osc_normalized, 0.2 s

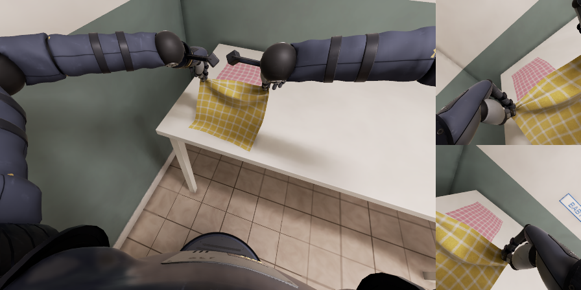R 617 -78 197, 24 -4 -97, 95 -19 25, 0, tips 16 40 124, 21 47 125, 8 49 126, -13 47 122, -28 49 109. L 654 137 186, 24 -5 -97, -95 18 -25, 0, tips 16 -38 125, 22 -49 125, 8 -48 126, -13 -47 122, -28 -49 109. Base. Head 8 56. Camera 121 10 558, 55 8 -83, 14 -99 0

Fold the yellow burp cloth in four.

[0.048, -0.057, 0.121, -0.002, 0.000, 0.032, 1.00, 0.000, 0.000, 0.000, 0.000, 0.000, 0.000, 0.000, 0.000, 0.000, 0.000, 0.000, 0.000, 0.000, 0.000, 0.000, 0.013, -0.048, 0.114, -0.001, 0.003, 0.035, 1.00, 0.000, 0.000, 0.000, 0.000, 0.000, 0.000, 0.000, 0.000, 0.000, 0.000, 0.000, 0.000, 0.000, 0.000, 0.000, 0.000, 0.000, 0.000, 0.000, 0.000]
